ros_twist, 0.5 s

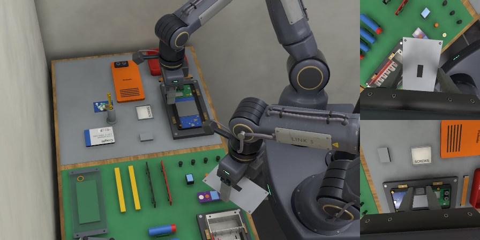R 448 -160 70, 0 0 -100, 16 -99 0, 27. L 311 178 121, 0 0 -100, -68 -73 0, 75. Base. Camera 512 827 1069, -7 -67 -74, -100 5 4

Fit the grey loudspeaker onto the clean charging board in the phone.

right_twist: {linear: {x: -0.078, y: 0.106, z: -0.051}, angular: {x: 0.00, y: 0.00, z: 0.00}}
right_gripper: {position: 0.019}
left_twist: {linear: {x: 0.000, y: 0.001, z: 0.000}, angular: {x: 0.00, y: 0.00, z: 0.00}}
left_gripper: {position: 0.065}
cmd_vel: {linear: {x: 0.000, y: 0.000}, angular: {z: 0.000}}
